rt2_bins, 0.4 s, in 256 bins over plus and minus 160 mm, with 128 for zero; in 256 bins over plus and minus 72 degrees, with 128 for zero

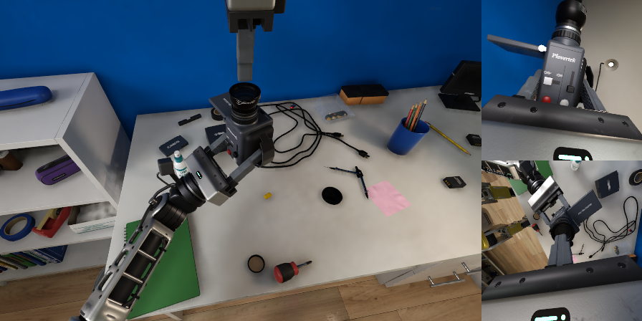R 433 15 384, -1 0 -100, 99 15 -1, 0. L 431 10 236, 51 -73 46, -82 -58 -1, 68. Base. Head 3 50. Camera 117 4 557, 64 3 -77, 5 -100 0

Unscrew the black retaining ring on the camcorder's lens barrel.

0 128 128 128 128 128 128 255 127 127 128 128 128 128 122 128 128 128 128 128
